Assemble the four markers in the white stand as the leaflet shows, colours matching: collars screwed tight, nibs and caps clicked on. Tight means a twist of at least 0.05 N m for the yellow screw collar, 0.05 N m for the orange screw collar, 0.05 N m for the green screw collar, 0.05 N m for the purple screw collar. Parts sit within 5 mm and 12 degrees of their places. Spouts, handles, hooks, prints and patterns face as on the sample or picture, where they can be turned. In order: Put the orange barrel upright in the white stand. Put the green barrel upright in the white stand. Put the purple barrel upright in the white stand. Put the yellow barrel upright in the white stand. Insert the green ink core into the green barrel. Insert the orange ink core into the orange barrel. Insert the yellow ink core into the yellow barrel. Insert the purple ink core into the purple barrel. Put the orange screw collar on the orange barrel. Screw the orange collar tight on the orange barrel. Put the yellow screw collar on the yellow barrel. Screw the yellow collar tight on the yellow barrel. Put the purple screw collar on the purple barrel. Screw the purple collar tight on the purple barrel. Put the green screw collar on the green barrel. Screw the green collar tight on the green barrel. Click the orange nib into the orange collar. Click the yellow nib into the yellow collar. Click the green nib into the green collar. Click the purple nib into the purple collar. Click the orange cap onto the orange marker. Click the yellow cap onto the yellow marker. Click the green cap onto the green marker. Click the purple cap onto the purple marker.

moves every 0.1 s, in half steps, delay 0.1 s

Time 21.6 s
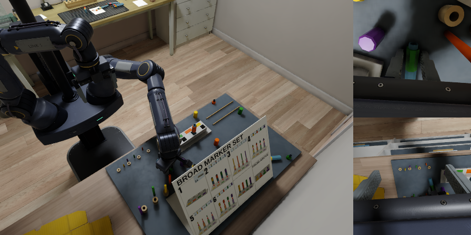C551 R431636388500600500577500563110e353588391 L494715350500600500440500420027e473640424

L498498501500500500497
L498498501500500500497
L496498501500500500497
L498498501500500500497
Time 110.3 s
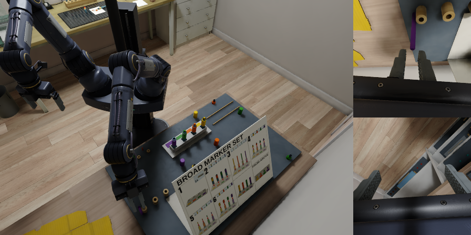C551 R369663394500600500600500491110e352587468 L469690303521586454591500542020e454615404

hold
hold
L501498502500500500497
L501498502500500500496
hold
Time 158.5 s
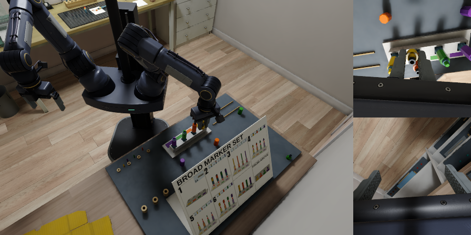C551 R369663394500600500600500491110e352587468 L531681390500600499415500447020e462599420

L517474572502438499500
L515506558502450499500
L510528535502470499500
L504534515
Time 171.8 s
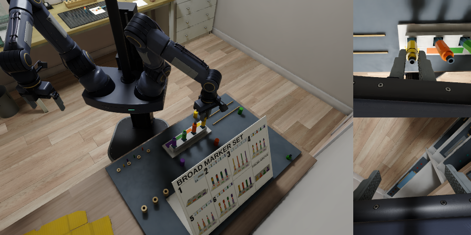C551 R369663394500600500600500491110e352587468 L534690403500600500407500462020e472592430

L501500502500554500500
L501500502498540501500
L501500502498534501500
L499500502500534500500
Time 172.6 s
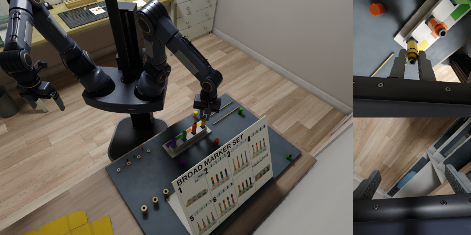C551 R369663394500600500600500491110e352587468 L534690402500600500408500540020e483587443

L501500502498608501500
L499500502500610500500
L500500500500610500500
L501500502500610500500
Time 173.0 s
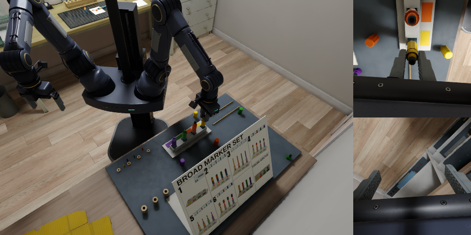C551 R369663394500600500600500491110e352587468 L534690403500600500463500593020e495586453

L501500502500604500500
L499500502498580501500
L500500500498552501500
L500500500500538500500
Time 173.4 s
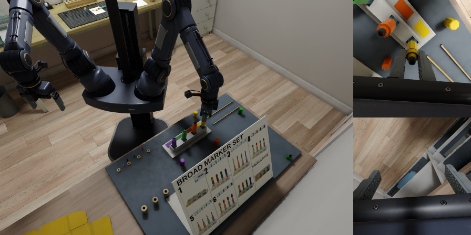C551 R369663394500600500600500491110e352587468 L534690403499600500528500596020e501587458

L498500501500534500500
L498500501498536501500
L501500502498540501500
L499500502500564500500
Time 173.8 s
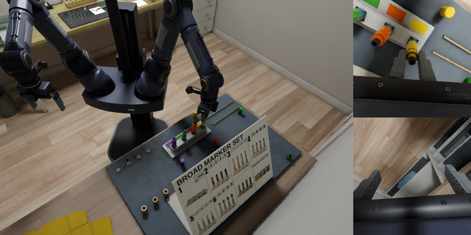C551 R370663394500600500600500491110e352587468 L534690403499600500552500585020e502587458

L499500502500592500500
L501500502498606501500
L501500502498606501500
L498500501500578500500
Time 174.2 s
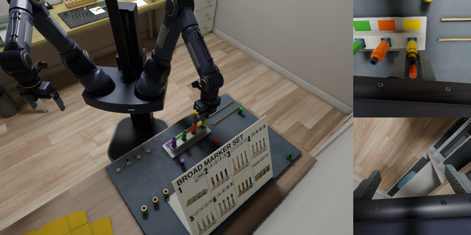C551 R369663394500600500600500491110e352587468 L534690403500600500593500536020e503588460

L498500501500552500500
L498500501500540500500
L499500502500538500500
L499500502500536500500
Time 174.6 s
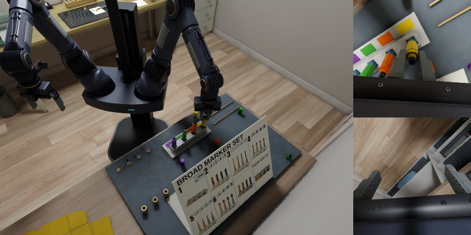C551 R370663394500600500600500491110e352587468 L534690403500600501600500497020e503588459

L501500502498540501500
L501500502498564501500
L499500502500592500500
L498500501500604500500
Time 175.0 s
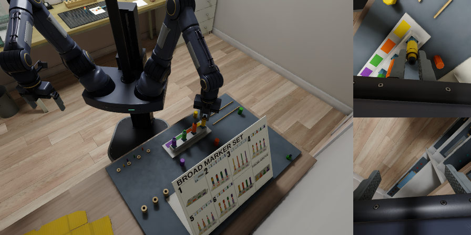C551 R369663394500600500600500491110e352587468 L534690403500600500591500458020e504588460

L500500500500604500500
L501500502500582500500
L499500502500554500500
L499500502500538500500
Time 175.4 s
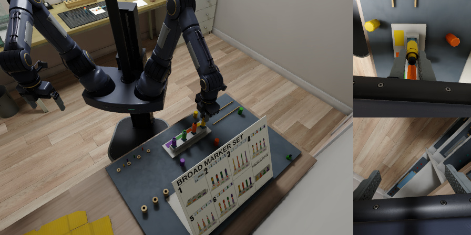C551 R369663394500600500600500491110e352587468 L534690403500600501547500412020e504588460

L501500502500536500500
L501500502500536500500
L499500502500540500500
L499500502498564501500
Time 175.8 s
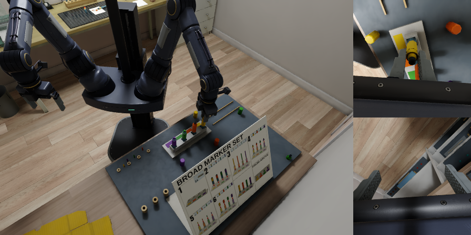C551 R369663394500600500600500491110e352587468 L534690403500600501522501402020e504588460

L500500500498592501500
L500500500500606500500
L498500501500608500500
L499500502500594500500
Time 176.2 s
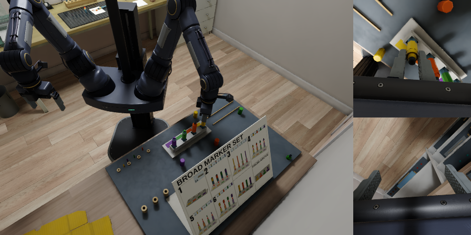C551 R369663394500600500600500491110e352587468 L534690402500600500458501409020e505588461

L499500502498570501500
L501500502498540501500
hold
L498500501500502500500
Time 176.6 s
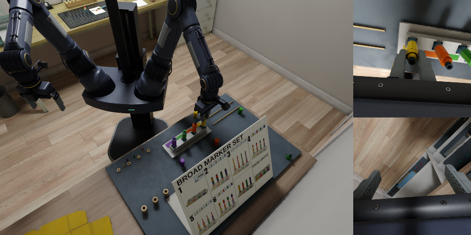C551 R369663394500600500600500491110e352587468 L534690403500600500424500435020e505588461

hold
L498500501500500500509
hold
hold
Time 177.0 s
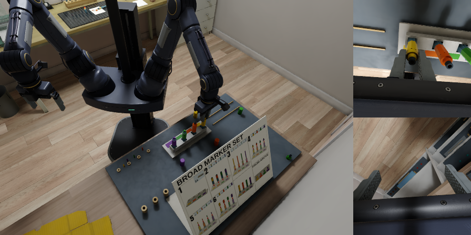C551 R369663394500600500600500491110e352587468 L534690402500600500424501435020e505588461

hold
hold
L501498504
L501498504500496500500
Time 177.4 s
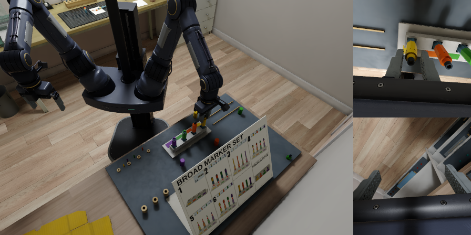C551 R369663394500600500600500491110e352587468 L534690402500600500424500435029e505588461

L501498502500470500500
L499498502500440500500
L499498502499410498500
L499498502499390498500
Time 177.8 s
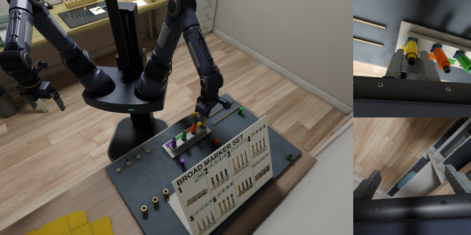C551 R369663394500600500600500491110e352587468 L534690402500600500440500420029e505588461

L501498502500378500500
L501498502498380501500
L499498502500380500500
L499498502500378500500e492498494
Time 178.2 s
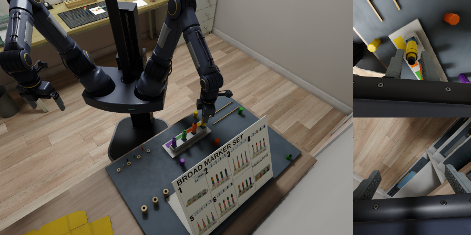C551 R369663393500600500600500491110e352587468 L534690402500600500528500404029e505588461

L499498502500376500500
L498498501500380500500
L501500502500396500500
L501500502500420500497
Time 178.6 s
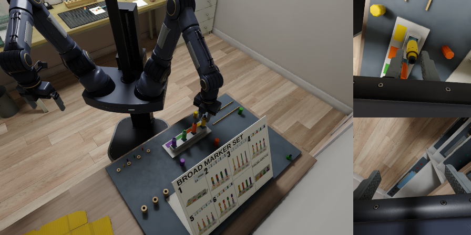C551 R369663394500600500600500491110e352587468 L534690403500600501591501459029e503588459

L499498502500454500500
L499498502500482500500
L499498502500496500497
hold
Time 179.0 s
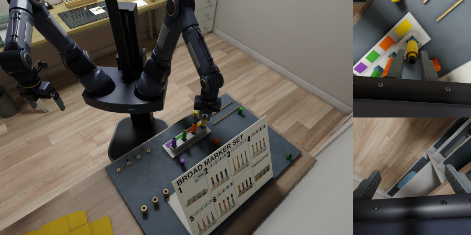C551 R369663394500600500600500491110e352587468 L534690402500600501599500487023e503588459

L499498502500502500497
hold
L501498502500500500497
hold
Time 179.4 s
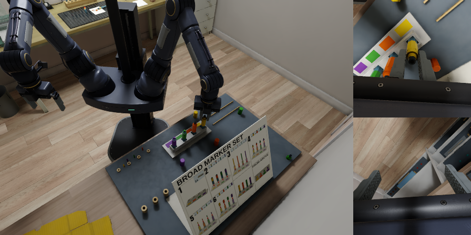C551 R369663394500600500600500491110e352587468 L534690403500600501599500487020e503588459

hold
hold
hold
L499500502499526498500
L499500502499552498500
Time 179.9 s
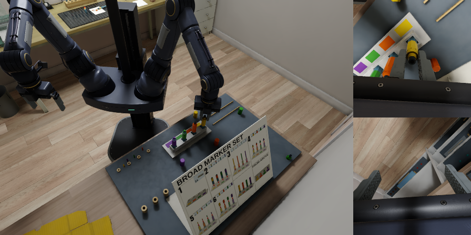C551 R369663394500600500600500491110e352587468 L534690403500600501598500481020e503588459

L499500502500556500500
L501500502500544500500
L501500502500530500500
L501500502500520500500
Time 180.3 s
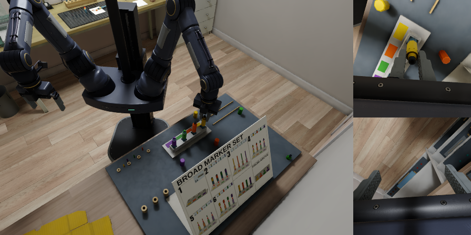C551 R369663394500600500600500491110e352587468 L534690403500600501586500450020e504588460

L501500502500516500500
L499500502500514500500
L499500502498514501500
L501500502498516501500
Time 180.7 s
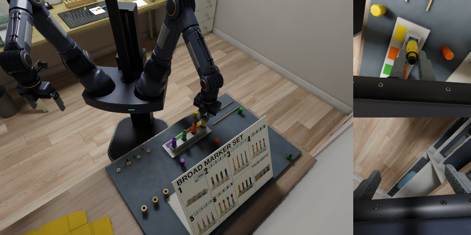C551 R369663394500600500600500491110e352587468 L534690403500600501580501440020e504588460

L501500502500524500500
L500500500499534498500
L498500501499540498500
L501500502500542500500
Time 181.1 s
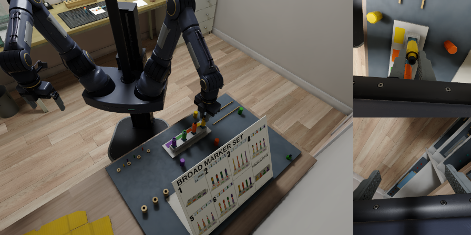C551 R369663394500600500600500491110e352587468 L534690403500600501565500424020e504588460

L501500502500542500500
L501500502500540500500
L501500502498542501500
L501500502498542501500
